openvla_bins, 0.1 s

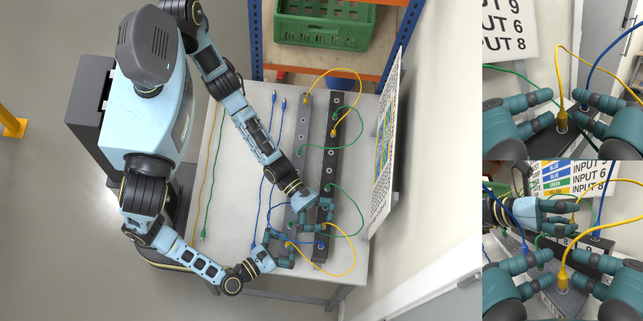R 149 230 1794, 82 -53 21, 57 76 -31, 21, tips 18 -19 109, 19 19 109, -19 19 109, -19 -18 109. L 246 192 1751, 62 75 -23, -78 60 -16, 21, tips 19 18 109, 19 -19 109, -19 -19 109, -19 20 110. Base. Camera 1849, -4 -33 -94

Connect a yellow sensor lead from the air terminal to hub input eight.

122 130 123 126 126 128 45 128 128 128 128 128 128 128 128 128 128 128 128 123 121 125 131 127 126 46 128 128 128 128 128 128 128 128 128 128 128 128 128 128 128
